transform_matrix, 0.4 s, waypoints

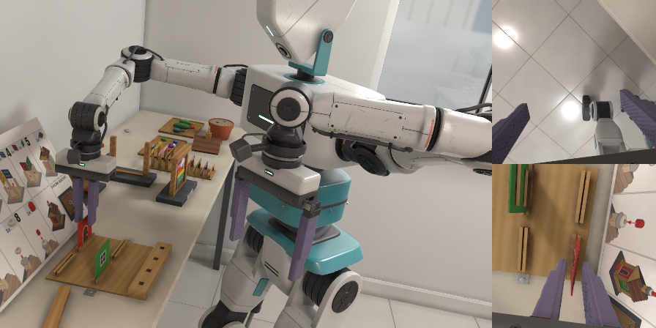R 511 -210 81, 0 0 -100, 71 -71 0, 22. L 380 290 254, 0 0 -100, 14 -99 -1, 128. Base. Camera 854 774 675, -60 -71 -37, -80 59 15
right matrix: 0.707 0.707 -0.003 0.511 0.707 -0.707 0.001 -0.210 -0.002 -0.003 -1.000 0.081; gripper: 0.022
left matrix: 0.990 0.141 -0.003 0.380 0.141 -0.990 0.005 0.290 -0.002 -0.005 -1.000 0.254; gripper: 0.128
base: 0.000 0.000 0.000

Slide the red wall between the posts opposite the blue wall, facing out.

right matrix: 0.706 0.708 -0.002 0.511 0.708 -0.706 0.001 -0.210 -0.001 -0.002 -1.000 0.081; gripper: 0.000
